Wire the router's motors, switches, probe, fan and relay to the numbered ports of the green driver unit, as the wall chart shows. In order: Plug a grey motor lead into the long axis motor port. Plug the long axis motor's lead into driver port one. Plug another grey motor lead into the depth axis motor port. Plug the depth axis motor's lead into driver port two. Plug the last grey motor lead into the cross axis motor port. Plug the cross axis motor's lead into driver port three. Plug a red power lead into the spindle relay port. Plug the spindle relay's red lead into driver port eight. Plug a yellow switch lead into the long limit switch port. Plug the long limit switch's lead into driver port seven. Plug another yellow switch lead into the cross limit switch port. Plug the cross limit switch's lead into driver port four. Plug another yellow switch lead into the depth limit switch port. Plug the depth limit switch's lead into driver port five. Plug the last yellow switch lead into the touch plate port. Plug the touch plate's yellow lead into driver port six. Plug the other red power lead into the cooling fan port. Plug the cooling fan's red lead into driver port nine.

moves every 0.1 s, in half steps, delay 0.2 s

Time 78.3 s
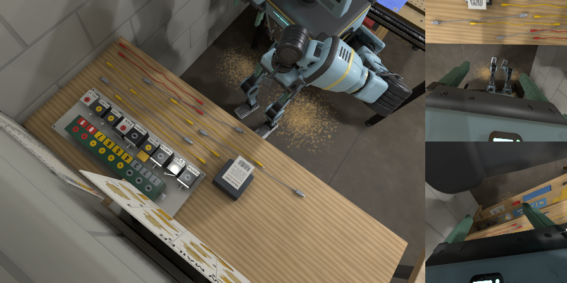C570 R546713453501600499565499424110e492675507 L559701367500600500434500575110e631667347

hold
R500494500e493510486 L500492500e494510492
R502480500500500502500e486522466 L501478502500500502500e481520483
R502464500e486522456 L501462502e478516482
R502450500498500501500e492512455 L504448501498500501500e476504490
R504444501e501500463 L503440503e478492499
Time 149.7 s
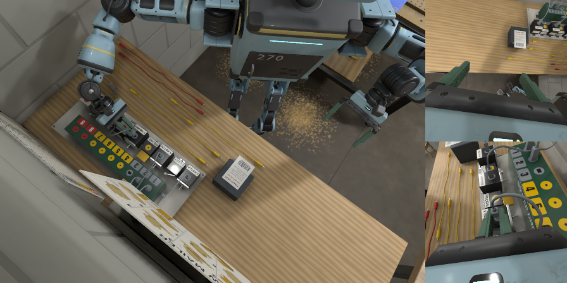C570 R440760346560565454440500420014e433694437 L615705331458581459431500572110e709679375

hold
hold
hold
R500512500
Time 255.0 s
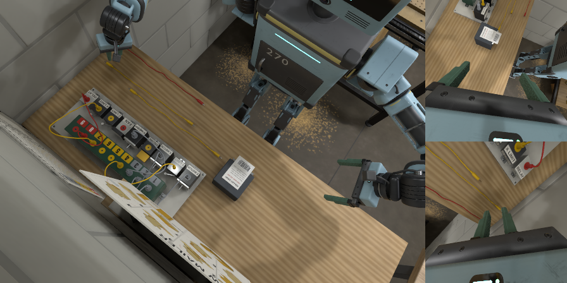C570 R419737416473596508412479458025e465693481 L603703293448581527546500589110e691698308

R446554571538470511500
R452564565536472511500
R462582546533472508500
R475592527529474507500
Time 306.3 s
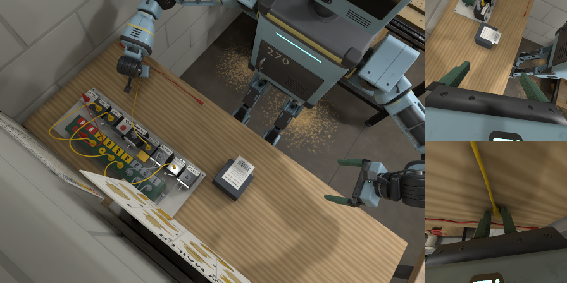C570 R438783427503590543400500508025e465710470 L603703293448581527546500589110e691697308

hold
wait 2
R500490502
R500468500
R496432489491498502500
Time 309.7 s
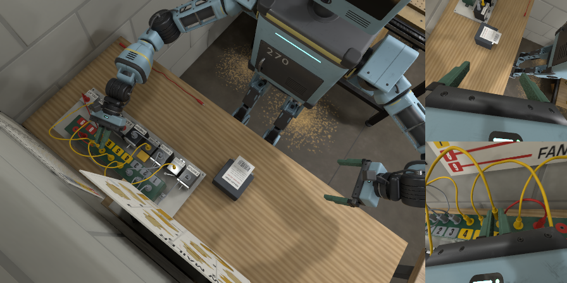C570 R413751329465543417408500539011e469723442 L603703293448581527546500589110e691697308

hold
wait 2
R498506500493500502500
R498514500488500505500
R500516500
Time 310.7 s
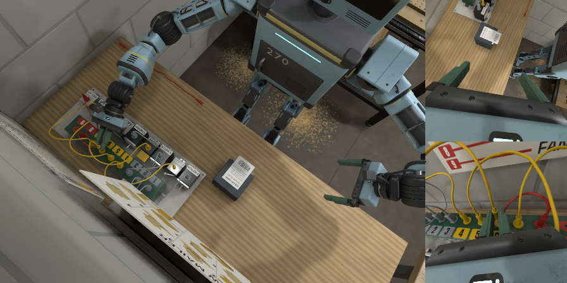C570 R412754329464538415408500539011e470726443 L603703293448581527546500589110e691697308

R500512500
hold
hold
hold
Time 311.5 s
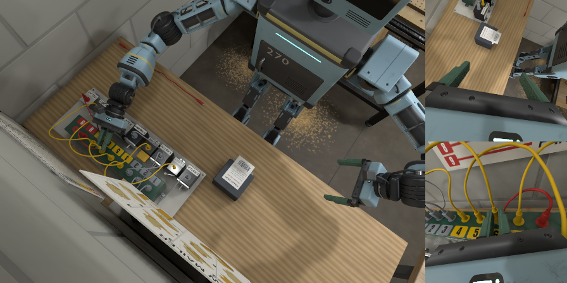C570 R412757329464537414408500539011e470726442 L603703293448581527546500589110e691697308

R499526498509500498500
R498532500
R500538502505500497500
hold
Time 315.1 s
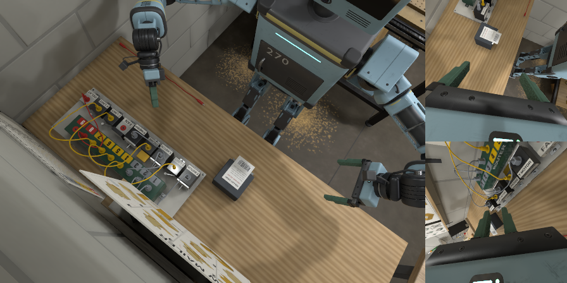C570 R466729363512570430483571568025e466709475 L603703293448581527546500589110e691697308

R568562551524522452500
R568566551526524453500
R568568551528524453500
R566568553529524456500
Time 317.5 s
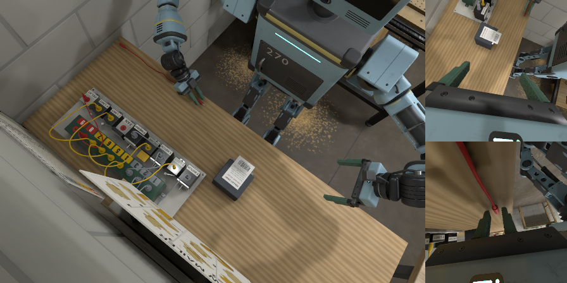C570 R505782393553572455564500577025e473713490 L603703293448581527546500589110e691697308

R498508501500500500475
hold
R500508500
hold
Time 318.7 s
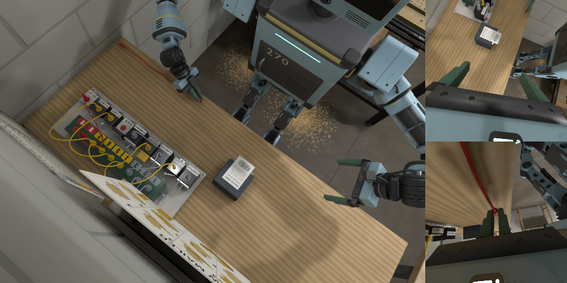C570 R503773393551574456561505579011e472710490 L603703293448581527546500589110e691697308

R442424476491468539500
R439430473490466541500
R437434473490466541500
R437440473490466543500
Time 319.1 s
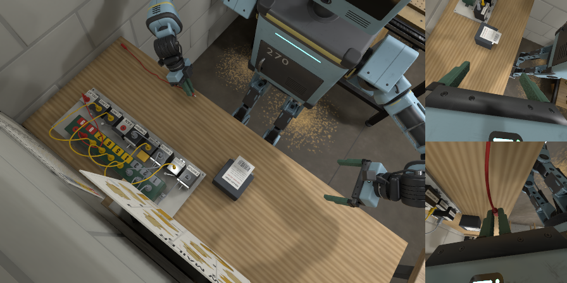C570 R493755389538584462537524590011e470705488 L603703293448581527546500589110e691697308

R433446472490466543500
R431448469490464543500
R430452467490464543500
R428456466490466543500
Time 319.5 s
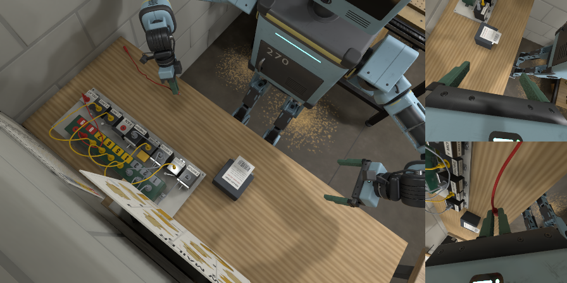C570 R478741383520591463502538593011e467707480 L603703293448581527546500589110e691697308

R426460466490466543500
R424464463489464545500
R421472461489464545500
R419476460490464543500e494494480
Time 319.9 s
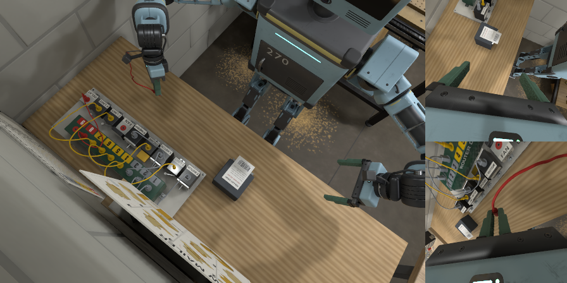C570 R465733376504591459469540586011e465707472 L603703293448581527546500589110e691697308

R415482459490466543500
R414492457488466542500
R414512455488466542500
R420534458488466542500
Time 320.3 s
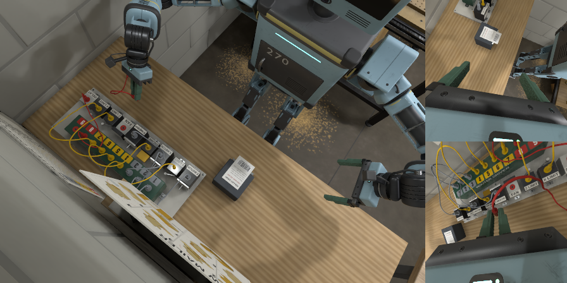C570 R444727366485585450432528568011e463706466 L603703293448581527546500589110e691697308

R440566469490466541500
R461590481491470537500
R482604490492478525500
R493608496494488515500
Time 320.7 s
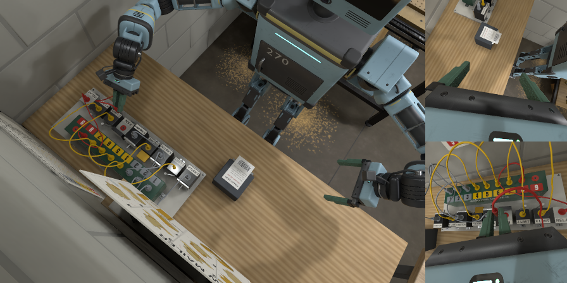C570 R429737358474575439412508546011e464710464 L603703293448581527546500589110e691697308

R500594498496494507500
R502570500
R502546500
R500528500
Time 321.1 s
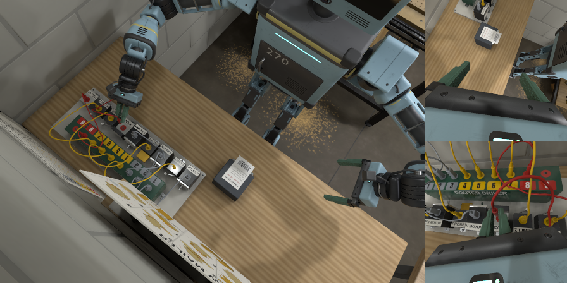C570 R427758357472569434408500538011e467718467 L603703293448581527546500589110e691697308

R500512500
hold
hold
hold
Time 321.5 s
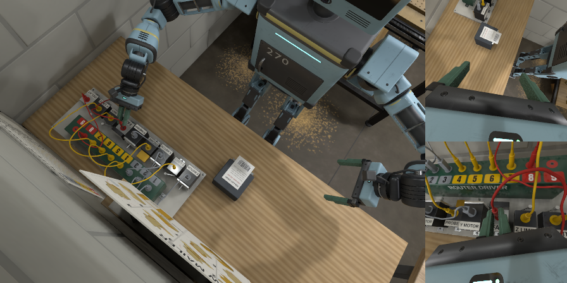C570 R427763357472569434408500538011e468721466 L603703293448581527546500589110e691697308

hold
R500508502
R498514501
R498516500
R500514500
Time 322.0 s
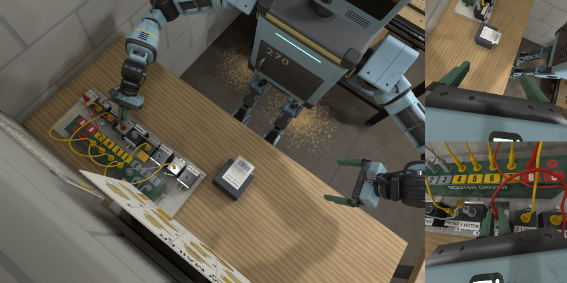C570 R427764357472569434408500539011e468721467 L603703293448581527546500589110e691697308

R500514500
R500512500
R500512500
R500512500
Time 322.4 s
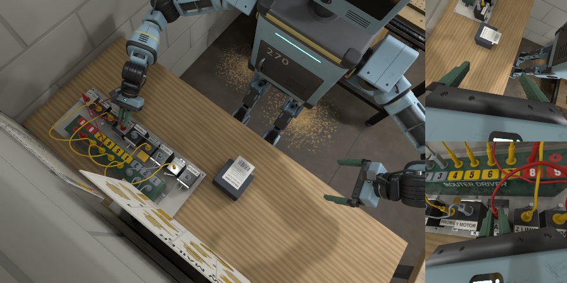C570 R427767357472570434408500539011e469722466 L603703293448581527546500589110e691697308

hold
hold
hold
R500514502
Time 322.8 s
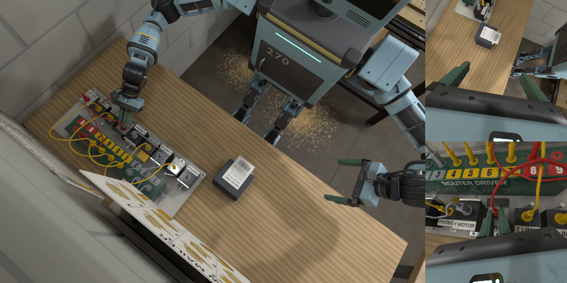C570 R427768357472569433408500539011e469723466 L603703293448581527546500589110e691697308

R500520502
R500530502
R500538500
R500538500
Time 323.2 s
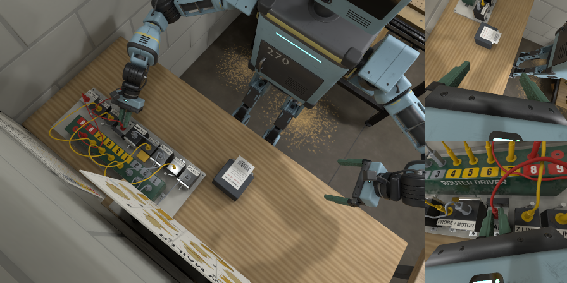C570 R427769357472568433408500539011e469723466 L603703293448581527546500589110e691697308

R501530502
hold
hold
R501516502
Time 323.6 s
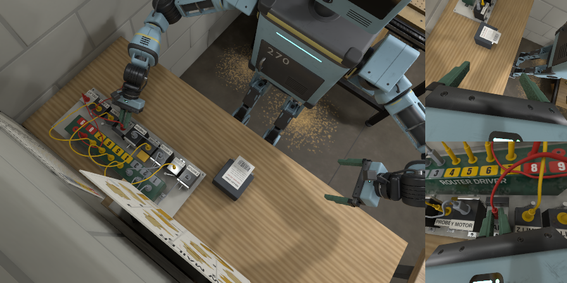C570 R427770357471567432408500539011e469724466 L604703293448581527546500589110e691697308

R501504502507500496514e495490497
R501502502
hold
hold
R501498502
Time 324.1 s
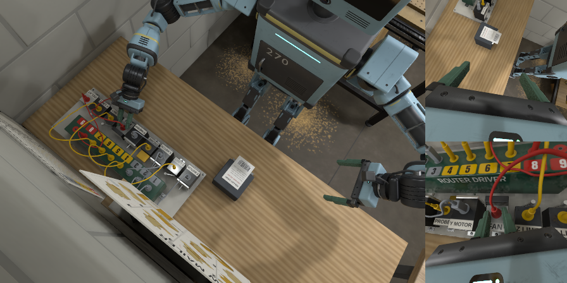C570 R427771357472569433408500539025e469723466 L603703293448581527546500589110e691698308

R504492509
R507482520
R516464537502500500500
R521444550507500498500
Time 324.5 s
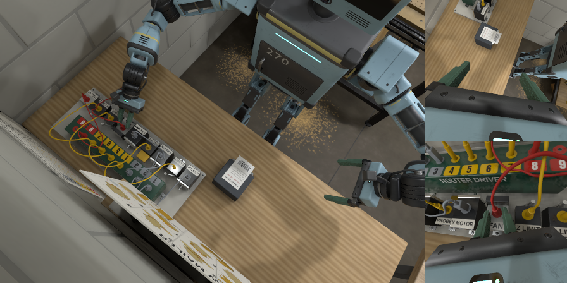C570 R427770358473570434408500539025e469722467 L603703293448581527546500589110e691697308

R521422550516500492500
R516404543528500488500
R512396534539500485500
R509400533543500482500
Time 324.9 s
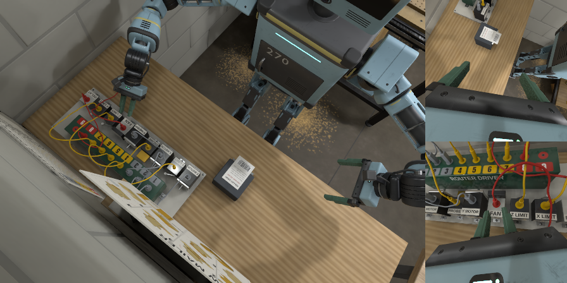C570 R431757368474574438408500539025e468713476 L603703293448581527546500589110e691697308

R500422553544500480500
R489452582546500480500
R480488600546500480500
R474516609548500481500
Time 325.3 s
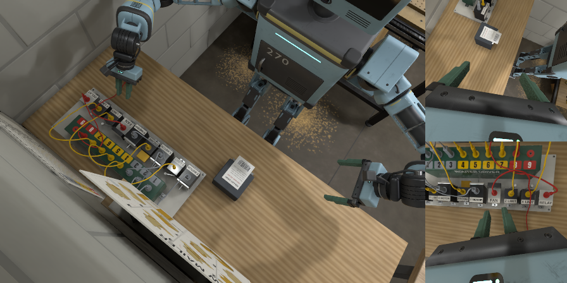C570 R433737377484591462408500539025e464705469 L603703293448581527546500589110e691697308

R472534608548502481500
R473542605546502480500
R476556601546500480500
R479570589546500480500e499504485
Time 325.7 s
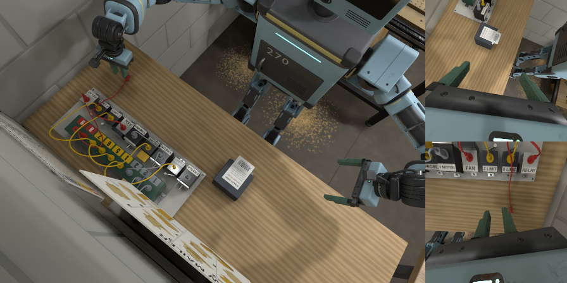C570 R428738400498600496408500539025e463702469 L603703293448581527546500589110e691697308

R487590565541500483500e495512468
R493600539536500486500e499528452
R498590518527498490500e501532453
R501568506515498495500
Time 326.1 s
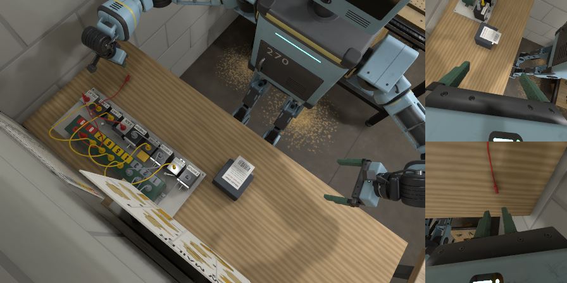C570 R423753418512595528408500539025e463703465 L603703293448581527546500589110e691697308

R501538502506500499500
R500510502
hold
hold
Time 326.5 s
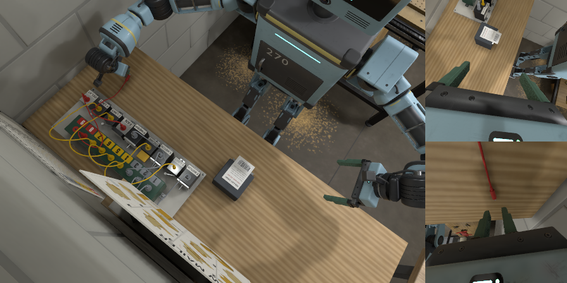C570 R423768421517590541408500539025e463709458 L603703293448581527546500589110e691698308

hold
hold
hold
R501538496
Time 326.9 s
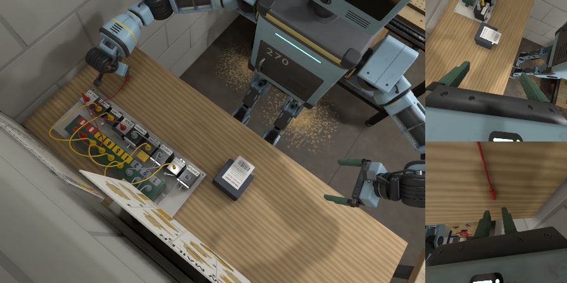C570 R423768421517590540408500539025e463709458 L603703293448581527546500589110e691697308

R499572494
R499572496
R499548498
R500530498
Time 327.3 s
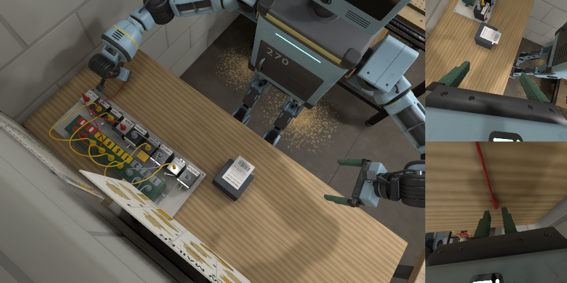C570 R423778420517590541408500539025e464712455 L603703293448581527546500589110e691698308

R500518500
hold
hold
hold
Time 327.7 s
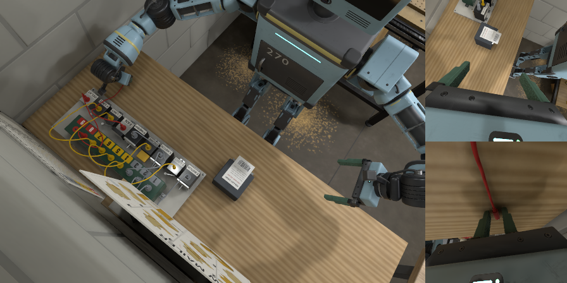C570 R423784420517590540408500539026e465715453 L603703293448581527546500589110e691697308

R500506500500500500475
hold
R500506502
hold
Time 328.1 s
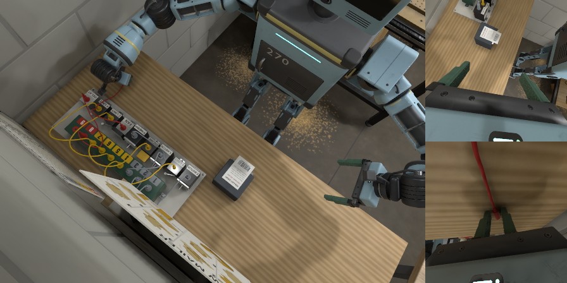C570 R424784420518590540408501539017e465715453 L603703293448581527546500589110e691698308

hold
hold
hold
hold
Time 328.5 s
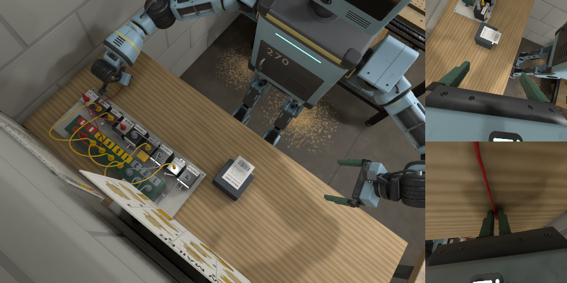C570 R424784420517590540408500539011e465715453 L603703293448581527546500589110e691698308

R497490503
R498468501
R496432493489498504500
R492406482477496509500
R483394467470496513500
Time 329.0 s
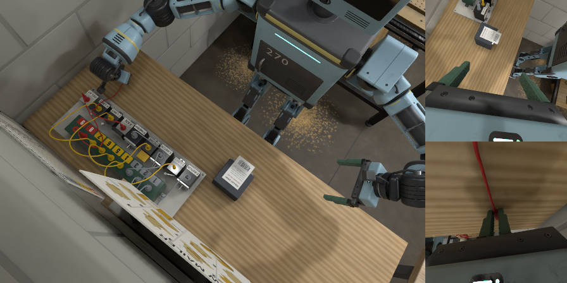C570 R423781420517590540408500539011e464714454 L603703293448581527546500589110e691698308

R475396451464496514500
R469402439459496517500
R466408434457498518500
R465410432454498520500
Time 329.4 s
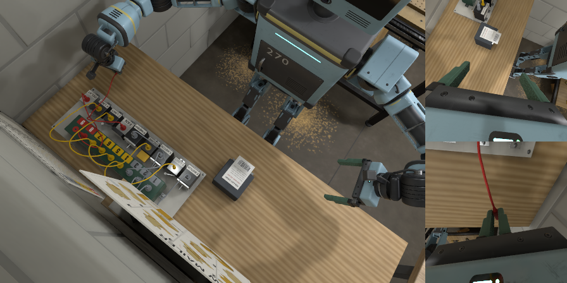C570 R419756411505599516407499536011e463705463 L603703293448581527546500589110e691697308

R461412429454500522500
R460416425454502522500
R457422420452504521500
R453430415452506521500
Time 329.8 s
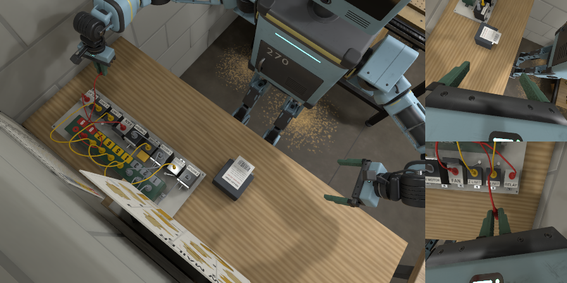C570 R411736396490598482407497536011e462700466 L603703293448581527546500589110e691698308

R450438410453508524500
R447448403453510524500
R444462398454512522500
R442486398458514521500
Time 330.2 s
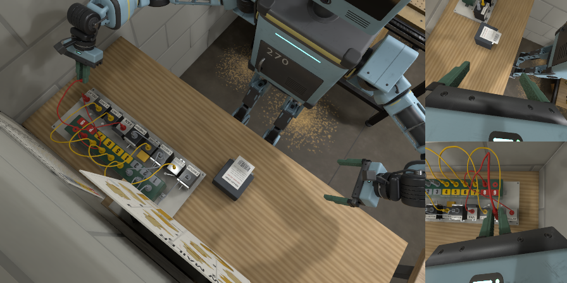C570 R400721377473582450410496542011e462699462 L603703293448581527546500589110e691698308

R444514400460516521500
R455554421462518520500
R469590449467518519500
R483610475476514515500
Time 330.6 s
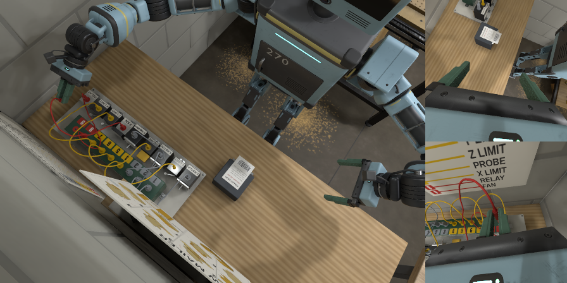C570 R388720355456558432415498553011e462704450 L603703293448581527546500589110e691698308

R494616490484508508500
R499598498
R500576500
R502548500
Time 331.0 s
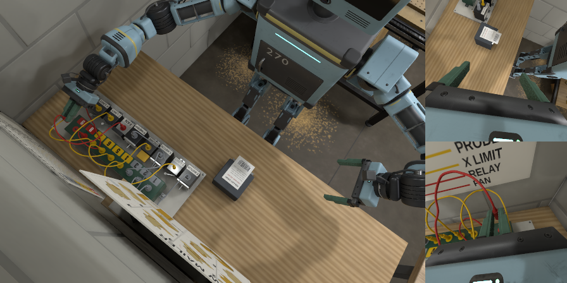C570 R385743350445543428421500561011e466717448 L603703293448581527546500589110e691698308

R502532500
R500514500
hold
hold
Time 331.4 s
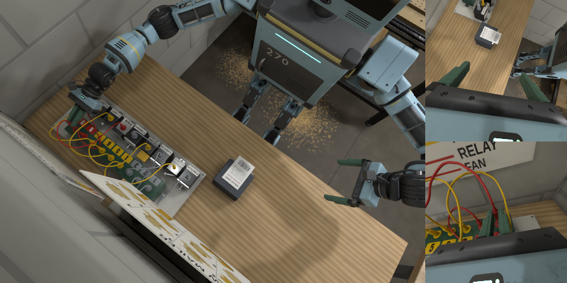C570 R385752351445543428421500561011e467722446 L603703293448581527546500589110e691697308

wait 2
R502508500500500502500
R502514499498500501500
R502516499
R500514500
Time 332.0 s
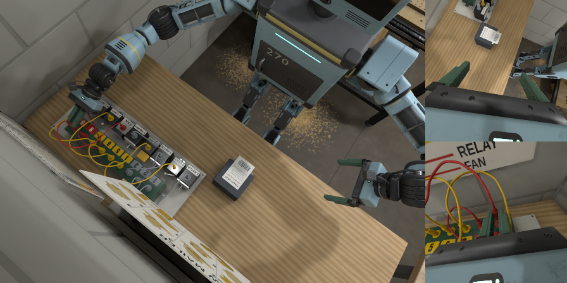C570 R385753350445542428421500561011e468722446 L603703293448581527546500589110e691697308

R500514502
R500512500
R500512500
R500512500
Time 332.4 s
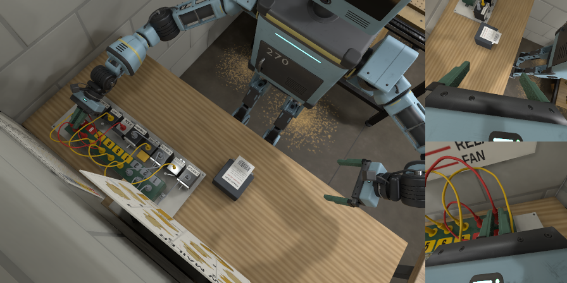C570 R385756350445542428421500561011e468724446 L603703293448581527546500589110e691698308

R500512500
hold
hold
hold
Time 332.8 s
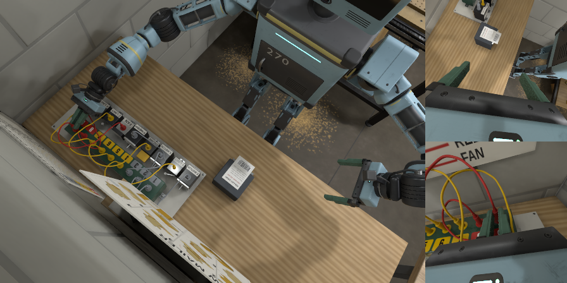C570 R385757350444541428421500561011e469724445 L603703293448581527546500589110e691697308

R500514500
R500522500
R500532500
R500540500
R500540500
